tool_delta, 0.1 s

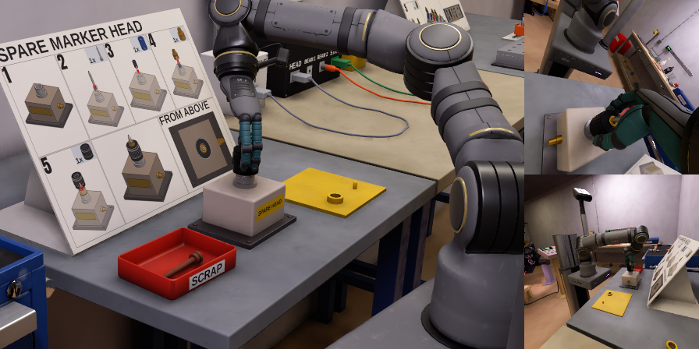R -1 425 1190, 0 100 0, 15 0 -99, 43, tips 13 11 105, 20 67 105, 6 67 105. Base. Camera 536, 2 36 93, 100 -5 0

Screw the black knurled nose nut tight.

R500500499500500501499t500503500i500498500m500498500 B500500500
